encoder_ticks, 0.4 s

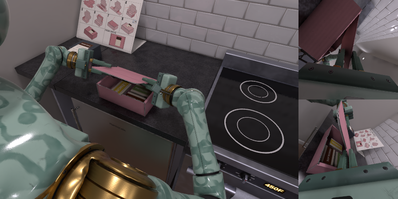R joints 33 34 -22 116 103 -60 98, 502 -80 127, 37 91 -20, 48 0 88, 6. L joints 30 17 -5 109 112 -88 -83, 510 95 121, 28 -94 -17, 48 -2 88, 22. Torso joints 305. Base. Camera 14 -317 548, 67 30 -68, 43 -90 3
2420,2439,1799,3369,3216,1369,3159,6,2387,2245,1995,3285,3322,1046,1098,22,305,0,0,2048

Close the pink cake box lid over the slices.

2417,2437,1799,3367,3220,1369,3153,6,2368,2265,2025,3283,3362,1022,1090,42,306,0,0,2048
